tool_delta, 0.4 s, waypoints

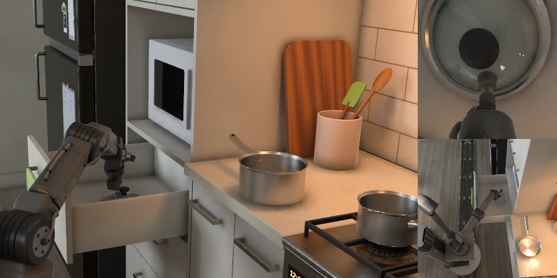R -285 755 1937, 8 96 28, 96 0 -29, 0. Base. Camera 796, 1 27 96, 100 -4 0

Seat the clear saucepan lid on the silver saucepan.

R500500514500500500500
